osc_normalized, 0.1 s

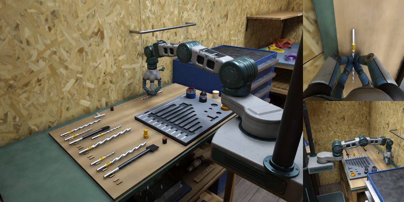R 765 -118 32, 4 0 -100, -71 71 -3, 6, tips 0 -13 156, 12 0 157, 0 12 157, -13 0 156. Base. Camera -178 757 567, 67 -62 -42, -69 -73 -3

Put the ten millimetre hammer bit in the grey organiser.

[0.000, 0.000, 0.000, 0.000, 0.000, 0.000, 1.00, 0.000, 0.000, 0.000, 0.000, 0.000, 0.000, 0.000, 0.000, 0.000, 0.000, 0.000, 0.000, 0.000, 0.000, 0.000]
